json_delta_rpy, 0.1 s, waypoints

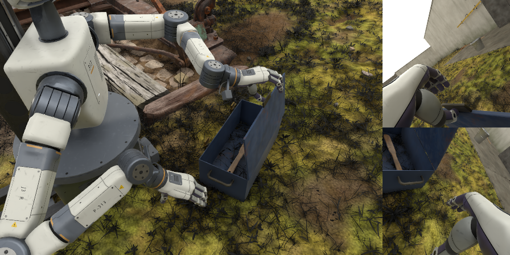R 357 -339 238, 0 0 -100, 100 0 0, 96, tips 15 -12 123, 21 106 124, 4 106 125, -13 107 122, -28 104 102. L 695 -70 372, 60 -2 -80, -80 3 -60, 47, tips 16 -18 125, 21 -79 125, 4 -80 125, -12 -80 122, -27 -82 109. Base. Camera 363 -783 972, 5 71 -71, 99 -12 -4

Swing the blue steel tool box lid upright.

{"right": {"position": {"x": 0.0, "y": 0.2, "z": 0.4}, "rotation": {"roll": 0.1, "pitch": 0.0, "yaw": 0.0}}, "left": {"position": {"x": 21.8, "y": -16.1, "z": 3.4}, "rotation": {"roll": -0.2, "pitch": -0.8, "yaw": -0.5}, "grip": 0.47, "thumb": {"thumb_x": 0.5, "thumb_y": -1.9, "thumb_z": -0.1}, "index": {"index_x": 0.0, "index_y": 0.1, "index_z": 0.1}, "middle": {"middle_x": 0.0, "middle_y": 0.2, "middle_z": -0.5}, "ring": {"ring_x": 0.0, "ring_y": 0.2, "ring_z": 0.0}}, "base": {"forward": -0.1, "left": -0.1, "turn_left": 0.0}}
